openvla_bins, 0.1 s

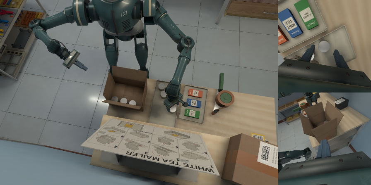R -332 -148 1135, 75 55 36, -47 83 -29, 0. L 216 90 1175, 16 49 86, -80 58 -18, 63. Base. Camera 1228, -7 -36 -93

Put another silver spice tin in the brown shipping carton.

128 128 128 128 128 128 7 128 128 128 128 128 128 146 128 128 128
